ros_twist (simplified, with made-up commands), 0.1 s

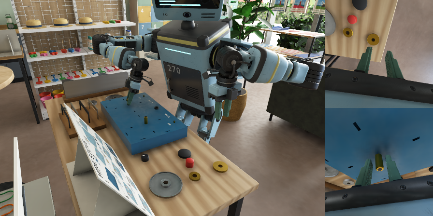R 355 -151 89, 29 -17 -94, 51 86 0, 30. L 341 401 214, -1 1 -100, -96 28 1, 30. Base. Camera 1009 751 614, -63 -62 -46, -70 71 0

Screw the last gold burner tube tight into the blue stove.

right_twist: {linear: {x: 0.000, y: 0.000, z: 0.000}, angular: {x: 0.00, y: 0.00, z: 0.00}}
right_gripper: {position: 0.030}
left_twist: {linear: {x: 0.000, y: 0.000, z: 0.000}, angular: {x: 0.00, y: 0.00, z: 0.00}}
left_gripper: {position: 0.030}
cmd_vel: {linear: {x: 0.000, y: 0.000}, angular: {z: 0.00}}
